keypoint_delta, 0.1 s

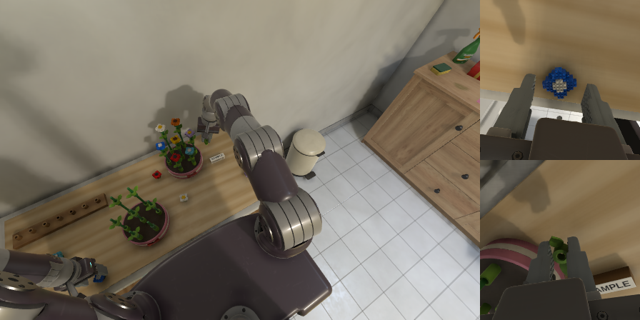R -159 813 617, -23 97 -2, 97 23 9, 18. L -490 823 45, 0 100 0, 86 0 51, 53. Base. Camera 880, 0 85 52, 100 0 0

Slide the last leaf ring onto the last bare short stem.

R522452488523506504489497499 L500500500 B500500500
